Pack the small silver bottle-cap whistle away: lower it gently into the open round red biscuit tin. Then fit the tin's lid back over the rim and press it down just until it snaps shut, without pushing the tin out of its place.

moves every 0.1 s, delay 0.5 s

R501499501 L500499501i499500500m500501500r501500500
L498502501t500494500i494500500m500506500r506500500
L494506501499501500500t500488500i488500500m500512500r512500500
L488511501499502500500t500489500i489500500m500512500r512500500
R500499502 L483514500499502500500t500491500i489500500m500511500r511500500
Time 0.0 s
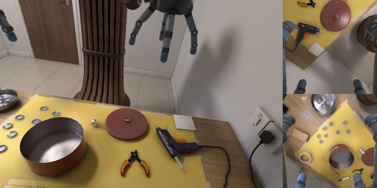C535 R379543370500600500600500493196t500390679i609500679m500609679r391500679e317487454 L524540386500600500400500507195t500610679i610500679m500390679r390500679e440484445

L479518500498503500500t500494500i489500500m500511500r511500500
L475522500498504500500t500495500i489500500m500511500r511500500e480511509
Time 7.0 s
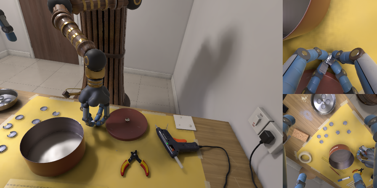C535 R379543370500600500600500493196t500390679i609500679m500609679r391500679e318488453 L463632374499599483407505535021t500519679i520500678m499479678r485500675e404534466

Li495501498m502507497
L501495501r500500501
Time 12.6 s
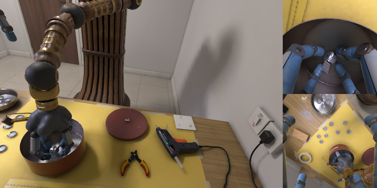C535 R379543370500600500600500493196t500390679i609500679m500609679r391500679e317488453 L438631334502598482407509535048t500534679i534500678m500466678r467500678e424539449

L503480500
L502469501e501484496
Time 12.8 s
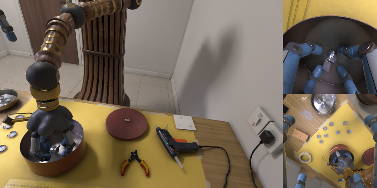C535 R379543370500600500600500493196t500390679i609500679m500609679r391500679e317488453 L439631334502598482407509535055t500537679i537500679m500463678r463500679e425539449

L502461502e499479497
L502453502e499477498
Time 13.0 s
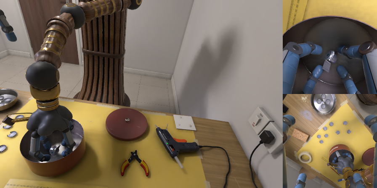C535 R379543370500600500600500493196t500390679i609500679m500609679r391500679e317488453 L439631334502598482407509535055t500537679i538500679m500462678r462500679e425539449

L507452504501500500500t500498500i498500500m500502500r502500500e501478497
L519462513502500500500t500495500i495500500m500504500r505500500e498482500
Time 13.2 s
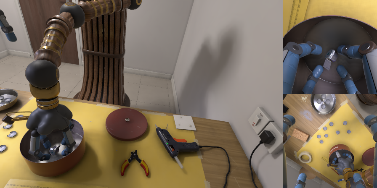C535 R379543370500600500600500493196t500390679i609500679m500609679r391500679e317488453 L439628334502598482407509535055t500537679i538500679m500462678r462500679e424539449

L532478522503500500500e496487503
L539491527504500500500t500495500i495500500m500504500r505500500e499492499
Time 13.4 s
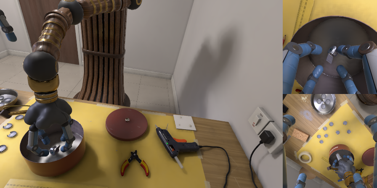C535 R379543370500600500600500493196t500390679i609500679m500609679r391500679e317488453 L439621334502598482407509535055t500537679i538500679m500462678r462500679e423535449

Re504501498 L542499529505500500500t500496500i495500500m500504500r504500500
L543504530505500500500m500504500
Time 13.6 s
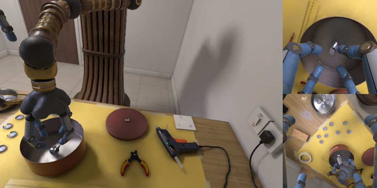C535 R379543370500600500600500493196t500390679i609500679m500609679r391500679e317488454 L440610334502598482407509535055t500537679i538500679m500462678r462500679e421529450

L544503529505500500500t500496499i494500498m500506498r506500498
L544504530506500500500t500500501i499500500m500501500r501500500
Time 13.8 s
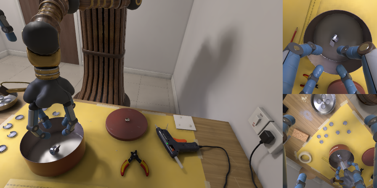C535 R379543370500600500600500493196t500390679i609500679m500609679r391500679e318488453 L445603338502598483407508535050t500534679i535500679m500465678r465500679e419524451

L544504529505500500500t500501500m500500501
L544505529505500500500e510501491
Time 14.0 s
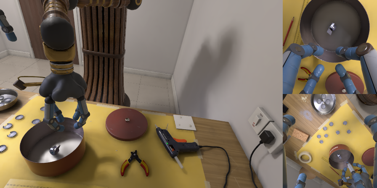C535 R379543370500600500600500493196t500390679i609500679m500609679r391500679e318488453 L453602344501599486407506536045t500532679i533500679m500467678r468500679e417521453

L543506530505500500500e512501490
L542510529504500500500e512505490
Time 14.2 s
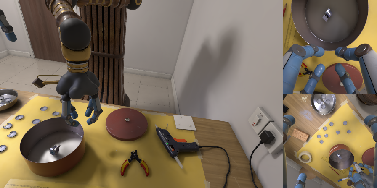C535 R379543370500600500600500493196t500390679i609500679m500609679r391500679e318487454 L462603351501599489407505536041t500530679i530500679m500469678r470500679e416520453

Re504504496 L540516527504500500500e512511490
L534520523e511514492
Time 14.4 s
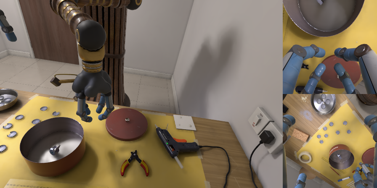C535 R379543370500600500600500493196t500390679i609500679m500609679r391500679e318487454 L471603358500600492407503536038t500529679i528500678m500471678r472500678e417520453

L527520519e510515493
L520517514501500499500e508513495
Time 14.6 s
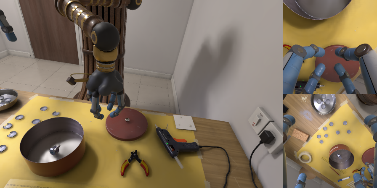C535 R379543370500600500600500493196t500390679i609500679m500609679r391500679e318487454 L480605364500600495407502536041t500530679i529500679m500470679r471500679e418520452

L512511509e507508495
L506506505
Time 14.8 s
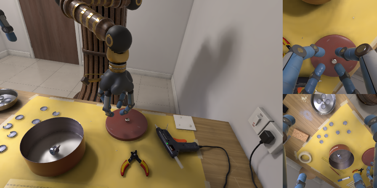C535 R379543370500600500600500493196t500390679i609500679m500609679r391500679e318487454 L489607371499600498407500537041t500530679i529500679m500470679r471500679e420520450

L502501502
hold
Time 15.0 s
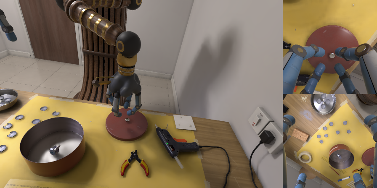C535 R379543370500600500600500493196t500390679i609500679m500609679r391500679e318487454 L496612376499600499407500537041t500530679i529500679m500470679r471500679e422522449

hold
L501506501
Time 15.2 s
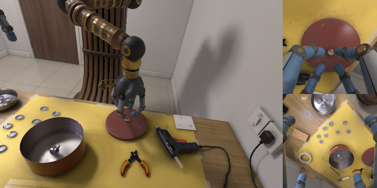C535 R379543370500600500600500493196t500390679i609500679m500609679r391500679e317487454 L499615378500600500407500537041t500530679i529500679m500470679r471500679e423525448

L501513501
L501519502
